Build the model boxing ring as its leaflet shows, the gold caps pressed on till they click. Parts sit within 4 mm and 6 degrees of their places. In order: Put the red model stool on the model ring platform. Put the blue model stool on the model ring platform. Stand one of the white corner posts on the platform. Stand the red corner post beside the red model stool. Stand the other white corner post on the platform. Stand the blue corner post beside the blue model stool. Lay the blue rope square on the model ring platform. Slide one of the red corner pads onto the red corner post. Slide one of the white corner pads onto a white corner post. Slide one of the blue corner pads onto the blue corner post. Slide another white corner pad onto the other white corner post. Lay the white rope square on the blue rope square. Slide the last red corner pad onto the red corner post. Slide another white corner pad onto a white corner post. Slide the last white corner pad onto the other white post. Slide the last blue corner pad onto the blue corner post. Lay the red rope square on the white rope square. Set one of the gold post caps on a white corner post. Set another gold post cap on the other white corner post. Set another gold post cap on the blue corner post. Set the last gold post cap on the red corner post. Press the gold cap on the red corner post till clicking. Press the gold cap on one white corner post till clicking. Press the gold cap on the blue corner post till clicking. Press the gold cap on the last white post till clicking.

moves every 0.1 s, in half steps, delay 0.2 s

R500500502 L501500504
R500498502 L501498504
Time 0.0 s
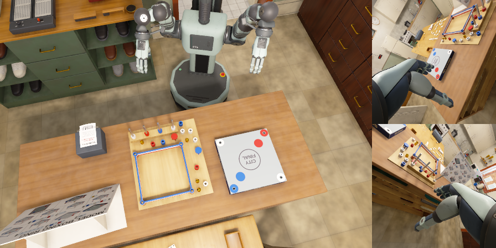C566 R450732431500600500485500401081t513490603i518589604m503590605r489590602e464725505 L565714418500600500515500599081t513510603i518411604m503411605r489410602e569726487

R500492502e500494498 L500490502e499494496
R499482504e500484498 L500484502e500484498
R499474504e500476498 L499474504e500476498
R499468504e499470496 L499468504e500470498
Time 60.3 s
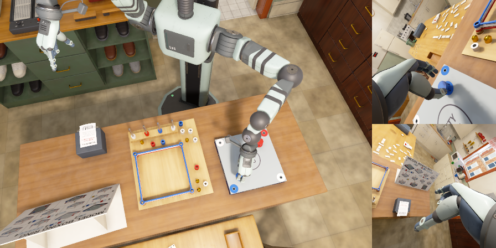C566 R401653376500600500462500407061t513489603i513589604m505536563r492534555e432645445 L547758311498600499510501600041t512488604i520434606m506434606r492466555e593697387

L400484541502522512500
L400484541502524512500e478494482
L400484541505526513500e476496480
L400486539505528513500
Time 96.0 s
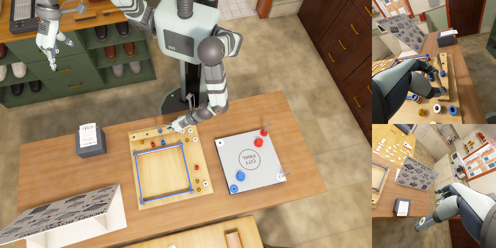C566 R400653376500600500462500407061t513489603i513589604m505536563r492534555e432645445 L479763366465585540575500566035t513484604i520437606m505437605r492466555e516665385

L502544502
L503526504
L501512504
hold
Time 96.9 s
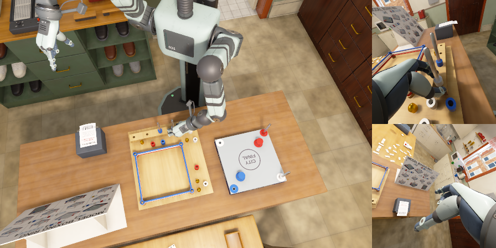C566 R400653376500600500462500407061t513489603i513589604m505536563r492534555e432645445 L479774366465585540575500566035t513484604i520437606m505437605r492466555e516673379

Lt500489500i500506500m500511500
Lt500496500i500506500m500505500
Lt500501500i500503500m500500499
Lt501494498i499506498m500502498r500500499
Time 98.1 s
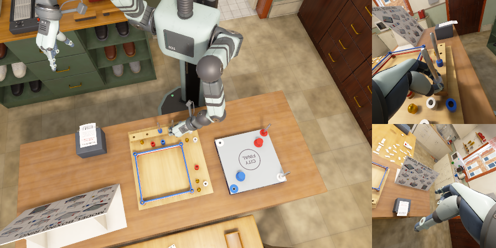C566 R400653376500600500462500407061t513489603i513589604m505536563r492534555e432645445 L479773366465585540575500566014t512475604i520448605m505448605r492466551e516673380

L500454502r499500498
L500450502
L502448502r500499498
L510444500
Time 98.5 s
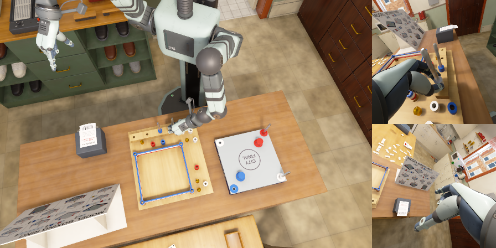C566 R400653376500600500462500407061t513489603i513589604m505536563r492534555e432645445 L479766366465585540575500566015t513475604i520448606m506448604r491466549e515668383

L522442496
L539450489498502498500
L556466483
L571486478
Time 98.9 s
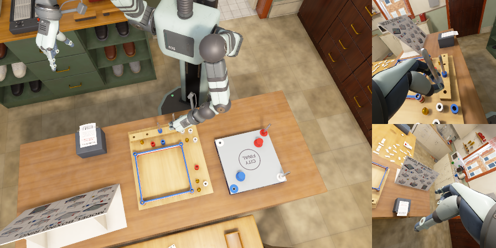C566 R400653376500600500462500407061t513489603i513589604m505536563r492534555e432645445 L482754365465585540575500566015t513475604i520448606m506448604r491465547e518660389

L585502474498500498500
L594512472e553516470
L598514471497500496500
L600516471497500496500
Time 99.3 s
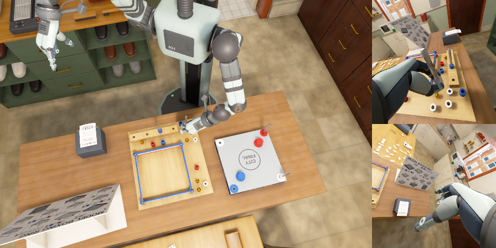C566 R400653376500600500462500407061t513489603i513589604m505536563r492534555e432645445 L500753359466586538575500566015t513475604i520448606m506448604r491465547e530659386

L600514471495500497500
L596514472495500497500
L590516473
L575524478
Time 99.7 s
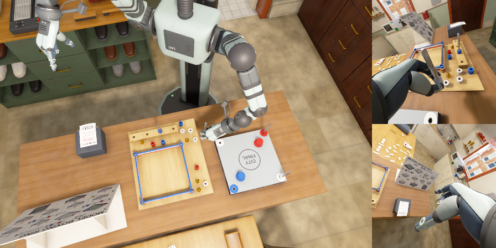C566 R400653376500600500462500407061t513489603i513589604m505536563r492534555e432645445 L518756353468588536575500566015t513475604i520448606m506448604r491465547e541662382

L558530483500500498500e554530486
L537530491e541522492
L520522496498500498500
L506510501
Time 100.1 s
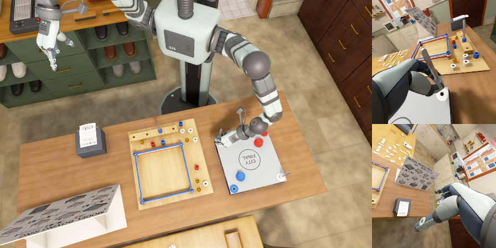C566 R401653375500600500462500407061t513489603i513589604m505536563r492534555e432645445 L533761348469588536575500566015t513475604i520448606m506448604r491465547e553668379

hold
hold
hold
hold
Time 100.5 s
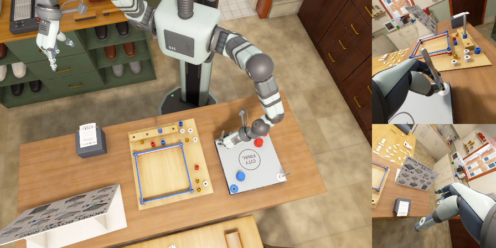C566 R400653376500600500462500407061t513489603i513589604m505536563r492534555e432645445 L535764348469588535575500566015t513475604i520448606m506448604r491465547e557670378

hold
L496498503
hold
hold
hold
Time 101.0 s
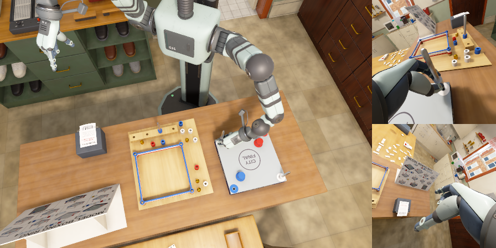C566 R401653376500600500462500407061t513489603i513589604m505536563r492534555e432645445 L535764347469589535575500566015t513475604i520448606m506448604r491465547e556670378

hold
L500504502503500504500
L500510502505500505500
L500512502
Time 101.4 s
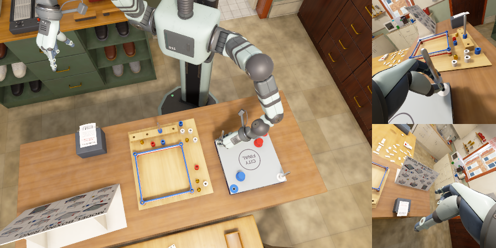C566 R401653376500600500462500407061t513489603i513589604m505536563r492534555e432645445 L535764348469588535575500566015t513475604i520448606m506448604r491465547e556670378

L498510502
L498512502
L499512504
L499508504
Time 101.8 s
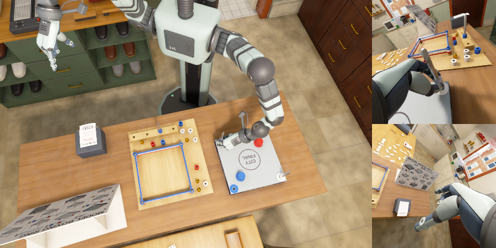C566 R401653375500600500462500407061t513489603i513589604m505536563r492534555e432645445 L535767347467587537575500566015t513475604i520448606m506448604r491465547e558674376

hold
hold
L500498502
L500500502
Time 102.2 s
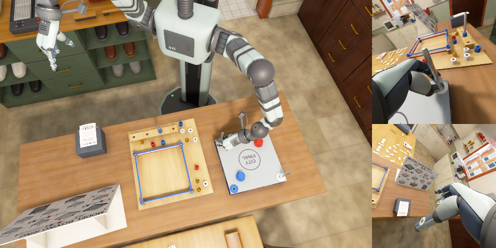C566 R401653376500600500462500407061t513489603i513589604m505536563r492534555e432645445 L535768348467587537575500566015t513475604i520448606m506448604r491465547e558675376

L498514502
L498526502
L499526504
L499516504
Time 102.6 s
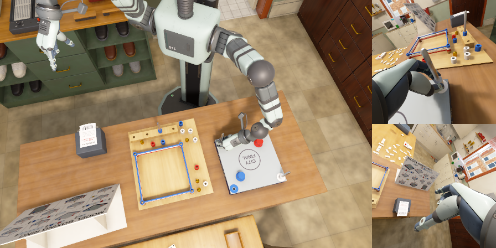C566 R401653376500600500462500407061t513489603i513589604m505536563r492534555e432645445 L535770347467587537575500566015t513475604i520448606m506448604r491465547e559676375

hold
L498500502
Lt502486496i498508498m499506498r500499500
Lt502488497i498507498
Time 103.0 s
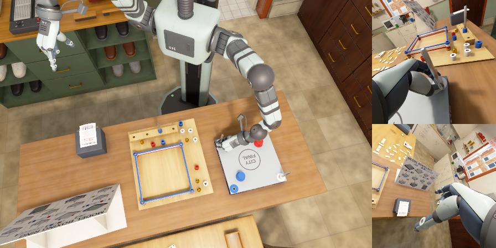C566 R401653375500600500462500407061t513489603i513589604m505536563r492534555e432645445 L535773347467587537575500566015t513475604i520448606m506448604r491465547e559678374

Lt502490497i499506498m500505498
Lt501497499i500502499m500501499
L501498504t500501500i501500500m501499500r500501500
Li500499500m500499500
L499496504i500499500m500499500
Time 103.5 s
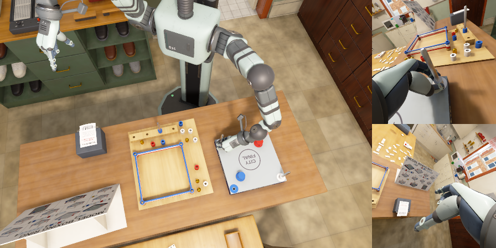C566 R401653376500600500462500407061t513489603i513589604m505536563r492534555e432645445 L535773347467587537575500566015t513476604i520448606m505448604r491464547e559679374

Lt500501500i500499500m500499500
Lt500503500i500497500m500497500
Lt500507500i500492500m500492500r500501502
L498494502t500507500i499491499m500491500r500501504
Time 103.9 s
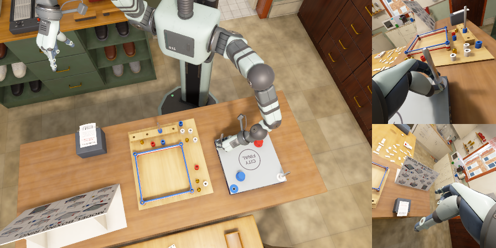C566 R401653376500600500462500407061t513489603i513589604m505536563r492534555e432645445 L535773348467587537575500566019t513477604i521446606m506446605r491465547e559678374

L498486502t500505500m500494501r500502505
L498472502r500501505
L498450502i500499500r500500504
L498428502r500500503
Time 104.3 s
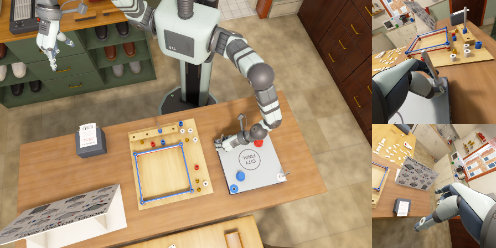C566 R401653376500600500462500407061t513489603i513589604m505536563r492534555e432645445 L535772347467587537575500566033t513483604i520438605m506438605r491466551e559677374

L498410502
L497400505r500500501
L491406504
L480422502
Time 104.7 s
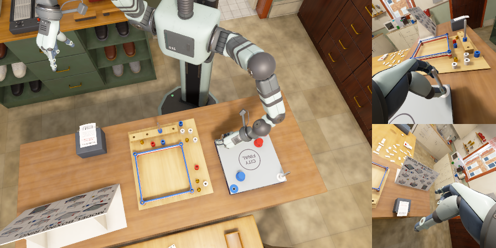C566 R401653376500600500462500407061t513489603i513589604m505536563r492534555e432645445 L535756347467587537575500566035t513484604i520437605m506437605r491467555e557664382

L462442501502500502500
L443458501
L423478502500498500500
L409494505500496500500
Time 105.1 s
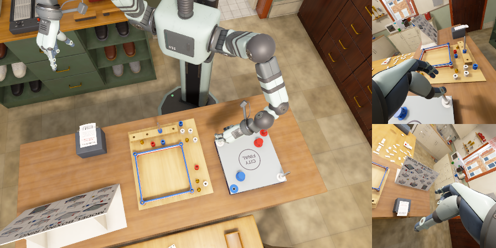C566 R401653376500600500462500407061t513489603i513589604m505536563r492534555e432645445 L531742347467587537575500566035t513484604i520437605m506437605r491466555e555658388

L400502511502496502500
L395504516502496502500e431496503
L394506520500496502500
L394506522500496502500
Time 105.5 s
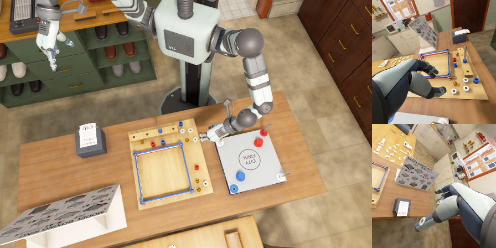C566 R400653376500600500462500407061t513489603i513589604m505536563r492534555e432645445 L510740348466586538574500568035t513484604i520437605m506437605r491466555e540654390

L397506528500496502500
L398504532500496502500
L399504535500494502500
L402506539
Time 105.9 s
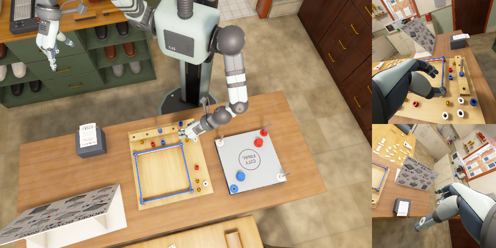C566 R400653376500600500462500407061t513489603i513589604m505536563r492534555e432645445 L491741352464586537572500569035t513484604i520437605m506437605r491466555e530653392

L414510539500496502500e435508524
L429514534
L452514525
L472510515e490504502
